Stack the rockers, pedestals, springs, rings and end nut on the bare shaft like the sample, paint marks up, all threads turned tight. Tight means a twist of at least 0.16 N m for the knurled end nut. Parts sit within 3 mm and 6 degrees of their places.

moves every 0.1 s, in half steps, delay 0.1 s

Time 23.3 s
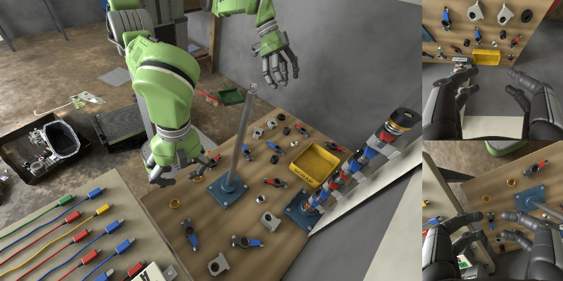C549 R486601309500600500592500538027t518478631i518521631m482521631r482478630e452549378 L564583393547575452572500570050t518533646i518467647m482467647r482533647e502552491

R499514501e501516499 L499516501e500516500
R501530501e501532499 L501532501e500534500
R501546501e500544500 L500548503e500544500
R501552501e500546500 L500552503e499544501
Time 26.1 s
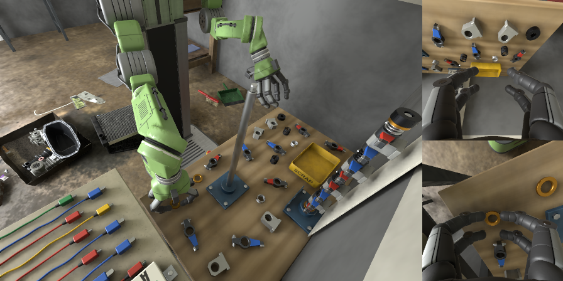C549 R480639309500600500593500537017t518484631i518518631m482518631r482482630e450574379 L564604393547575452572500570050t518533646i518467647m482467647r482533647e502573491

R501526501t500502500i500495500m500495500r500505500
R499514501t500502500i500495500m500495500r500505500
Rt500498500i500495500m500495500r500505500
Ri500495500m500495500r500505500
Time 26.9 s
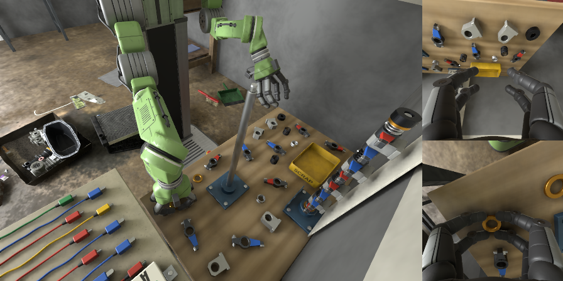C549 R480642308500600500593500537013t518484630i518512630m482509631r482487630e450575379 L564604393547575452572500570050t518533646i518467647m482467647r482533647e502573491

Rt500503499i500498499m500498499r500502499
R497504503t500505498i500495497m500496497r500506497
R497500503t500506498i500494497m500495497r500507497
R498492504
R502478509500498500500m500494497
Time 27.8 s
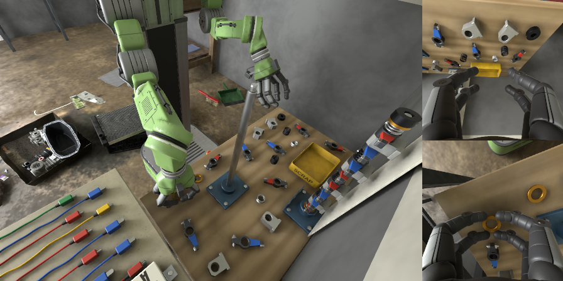C549 R484634316500600500590500544012t519485631i518513630m482509630r482487630e449574385 L564604393547575452572500570050t518533646i518467647m482467647r482533647e502573491

R561462596500472500500
R573466599501470499500
R581472597503472500500
R594480587503474500500
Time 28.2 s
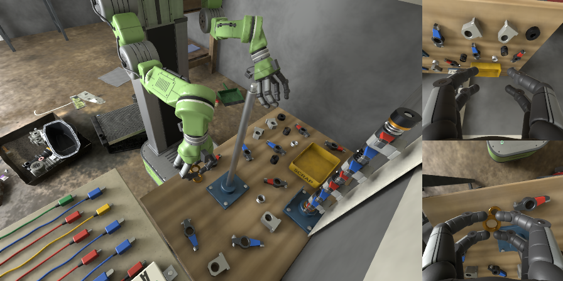C549 R496628333500600499581501559012t519485631i518513630m482509630r482487630e448574392 L564604393547575452571500570050t518533646i518467647m482467647r482533647e502573491

R606484573503474500500e536494494
R618488554501476499500e556492478
R625492537501478499500e573490470 Le500500500
R631490524501478499500
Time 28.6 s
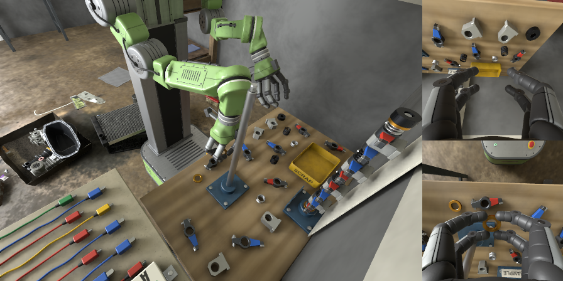C549 R522625347499600499568501573012t519485631i518513630m482509630r482488630e459571391 L564604393547574452571500570050t518533646i518467647m482467647r482533647e503573491

R630488514501476499500
R629486506501476499500
R623486506500478497500
R607486507500480497500
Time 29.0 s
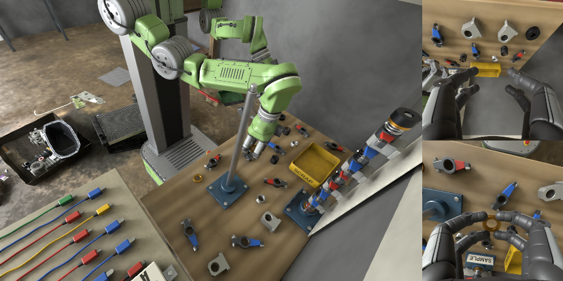C549 R545623349498600500557501582011t519485631i518513630m482509630r482488630e475566385 L564604393547575452571500570050t518533646i518467647m482467647r482533647e503573491

R589488508500484497500
R563490507500490497500
R539494504500494497500
R518496502500496497500
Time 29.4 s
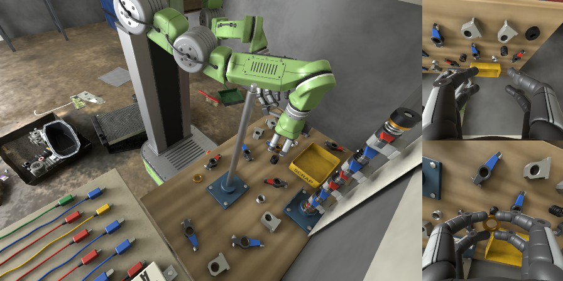C549 R562621351498600500548501588011t519485631i518513630m482509630r482488630e491558381 L564604393547575452571500570050t518533646i518467647m482467647r482533647e502573491

hold
hold
R497498500499500499500
hold
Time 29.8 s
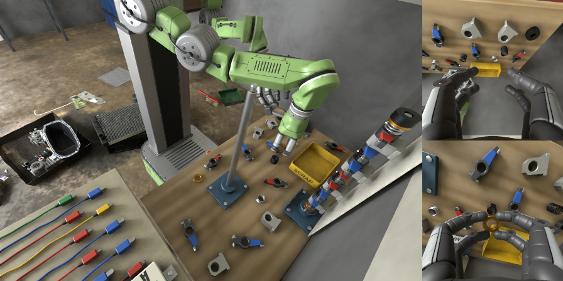C549 R563621351499600500547500588011t519485631i518513630m482509630r482488630e493557381 L564604393546575452572500570050t518533646i518467647m482467647r482533647e502573491

hold
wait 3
R497498497
hold
R497500500
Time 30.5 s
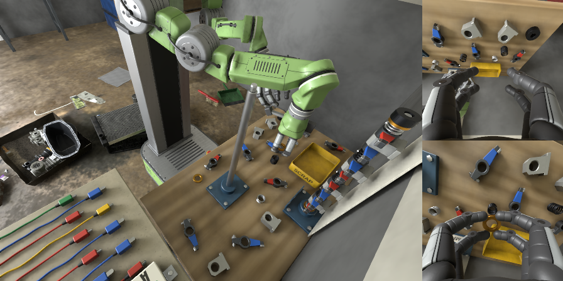C549 R563621350500600500547500588011t519485631i518513630m482509630r482488630e492557381 L564604393546575452572500570050t518533646i518467647m482467647r482533647e502573491

hold
hold
R499518501
R499540501
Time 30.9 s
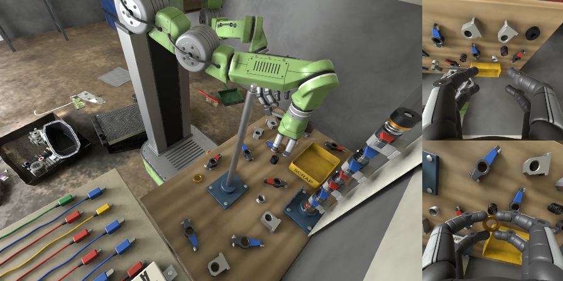C549 R563623351500600500547500588011t519485631i518513630m482509630r482488630e493557381 L564604393546575452572500570050t518533646i518467647m482467647r482533647e502573491

R497554503
R500550503
R499538501
R499522501500500497500
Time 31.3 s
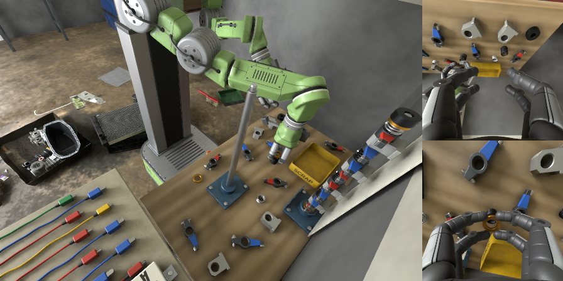C549 R563632351499600500547500588011t519485631i518513630m482509630r482488630e493558381 L564604393546575452572500570050t518533646i518467647m482467647r482533647e502573491

R497512500
R497506500
hold
R499500501
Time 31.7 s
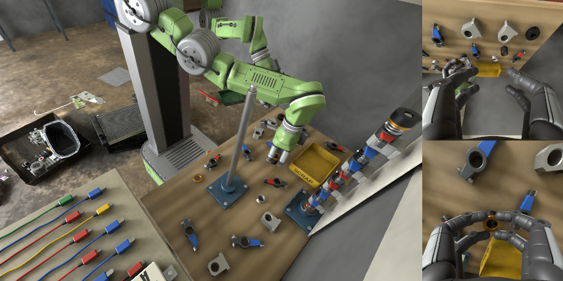C549 R563635351500600500547500588011t519485631i518513630m482509630r482488630e493559381 L564604393546575452572500570050t518533646i518467647m482467647r482533647e502573491

hold
hold
R497496500t500504498r500505497 L517494498501500501500
Rt500499499i500500499m500501499r500499499 L540490496
Rt500490500i500511500m500514500r500489500 L570488484503500500500
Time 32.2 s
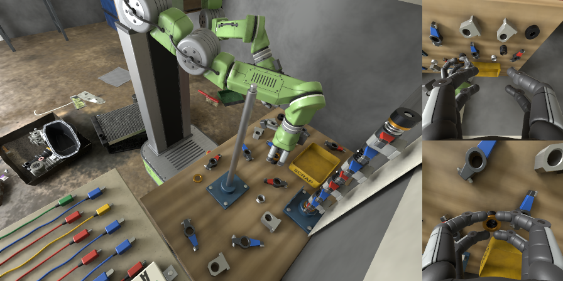C549 R563635351500600500547500588011t519485631i518513630m482509630r482487630e493559381 L567604392546575452572500570050t518533646i518467647m482467647r482533647e502573490

R499496501t500484501i500519500m500522500r500482500 L589492470503502500500
R499480501t500485502m500521501r500482501 L601500450501506501500
R496464501499498499500i500511500 L597508434500510500500
R473456503497492497500r500495500 L567514422499514499500
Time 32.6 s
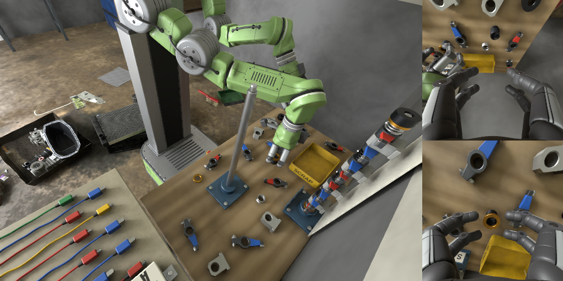C549 R563632351501600500547500588043t519469632i518529631m482528631r482471630e493559381 L585604385544576452574500568050t518533646i518467647m482467647r482533647e509575475

R442456505496486493500 L523522419499516499500
R409454505495478488500t500500499 L471526415499520499500
R385454505494472484500 L433530415499526499500
R368462499494470481500 L404534420497528497500
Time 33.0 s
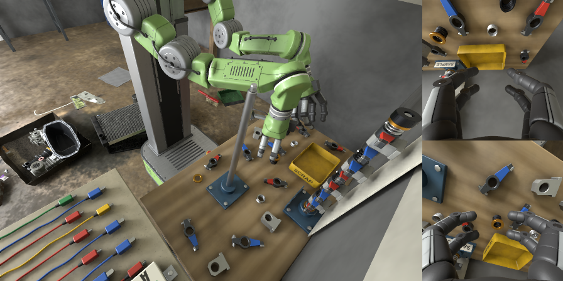C549 R547622351510599496533500594048t519468631i518532631m482532631r482468630e472569388 L586610365536576446583500556050t518533646i518467647m482467647r482533647e519576461

R363476493495472480500t500500499e368546546 L393540425497528497500e493502495
R362488480497474479500 L401546434499524499500
R368496467497476476500 L421548447499520501500
R381498442495480474500 L449544465499514501500
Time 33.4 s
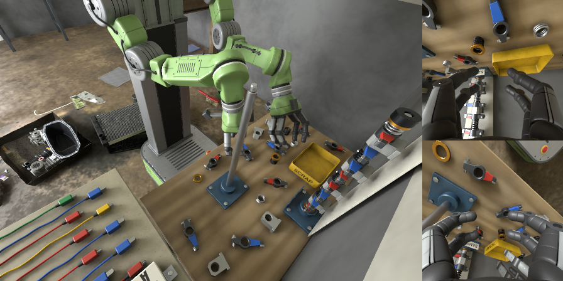C549 R523618349525597496517500599048t519468631i518532631m482532631r482468630e451575395 L569617352529575440590499543050t518533646i518467647m482467647r482533647e518576459

R393496419495484472500 L474538481
R400486407496492469500 L489524494
R402480408496500469500 L496508498497502500500
R393476422496506469500
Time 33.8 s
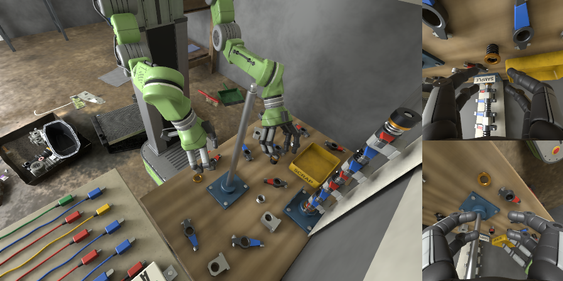C549 R500615329548587497508500600048t519468630i518532631m482532631r482468630e441578401 L564624348526574438592500538050t518533646i518467647m482467647r482533647e517577458

R385476437495510472500
R391478456497514476500
R409482470496512481500
R434488482496510487500
